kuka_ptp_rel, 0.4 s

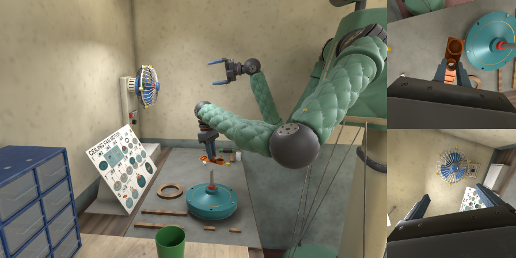R joints 19 -6 -27 134 -21 -76 78, 701 2 1346, 98 11 -16, -10 -42 -90, 110. L joints 42 53 -58 113 69 -101 38, 627 295 994, -20 4 -98, 25 97 -1, 24. Torso joints 901. Base. Camera 401 1270 1403, 30 -92 -27, -95 -31 0

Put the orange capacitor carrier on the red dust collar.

R: PTP_REL {A1 0.00, A2 0.06, A3 0.11, A4 -0.03, A5 0.13, A6 0.04, A7 0.01}
L: PTP_REL {A1 -2.95, A2 7.95, A3 5.69, A4 1.23, A5 5.65, A6 2.45, A7 9.89}
L: GRIP(0.0)
